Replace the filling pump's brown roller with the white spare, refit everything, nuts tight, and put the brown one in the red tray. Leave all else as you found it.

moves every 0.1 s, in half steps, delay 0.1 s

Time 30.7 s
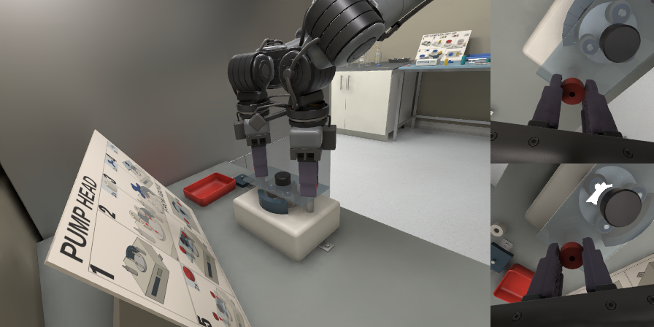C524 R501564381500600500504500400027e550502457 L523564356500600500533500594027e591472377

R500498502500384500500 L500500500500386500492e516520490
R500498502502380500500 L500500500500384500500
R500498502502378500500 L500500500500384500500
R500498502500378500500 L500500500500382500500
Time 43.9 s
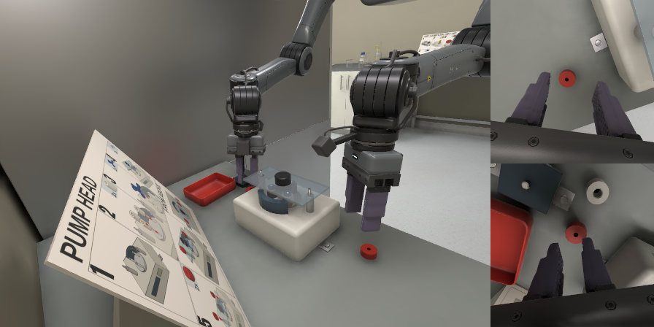C524 R491582405490599489597507478026e542512483 L543574342489599490493509599052e623515396

R490476488460588508500 L464428518477500527500
R489476490457586505500 L462448522475502528500
R489476490451584500500 L460464524474502532500e534520526
R491476490446580495500 L457474527478502537500e534520542
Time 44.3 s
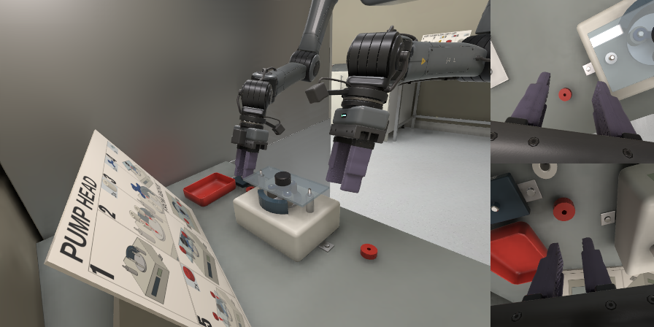C524 R488576403470591471555492417026e551520494 L534557348466590472490526596052e630519401

R492476488443576490500 L457480527481504541500e528516561
R492474488438572484500 L455480529486506546500e523512579
R491474490433566477500 L456482531494508548500e523508571
R494476489432558472500 L455486537507512544500e517506541
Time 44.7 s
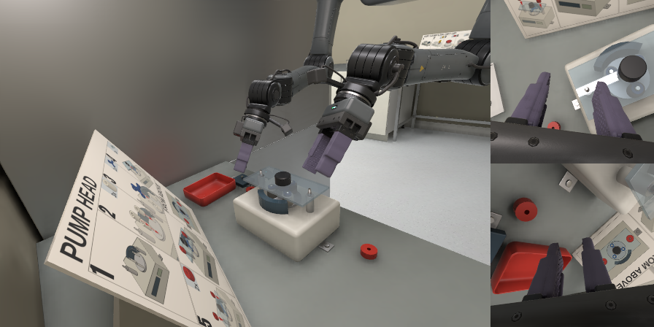C524 R487571401458578454500449414026e564524497 L524553354440571464483533593052e636523413

R496478489434550471500 L452492543520516538500e506502513
R495480491442542468500e551498474 L450498546530520527500e489498490
R495480493449536465500e517500495 L453508549536522516500e476494474
R495484495456532460500e503500496 L463522540529518509500e477492468
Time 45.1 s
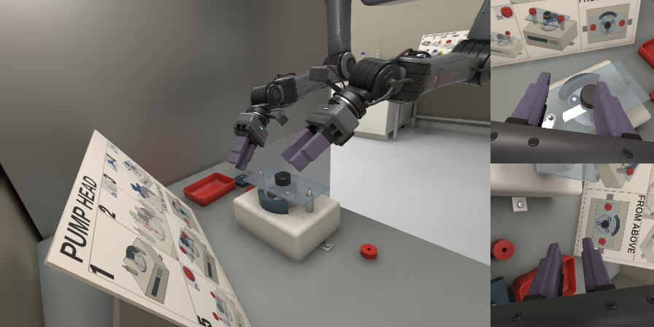C524 R486566399454563437458422453026e581525490 L514552363421558482488514598052e637523417

R499486494463530455500e495498495 L477536527520512503500e482492477
R501486492466530450500e486498498 L492542511512506502500e490496486
R501486494469532444500e481498495 L497538504
R499486496472532439500e480496487 L500526500
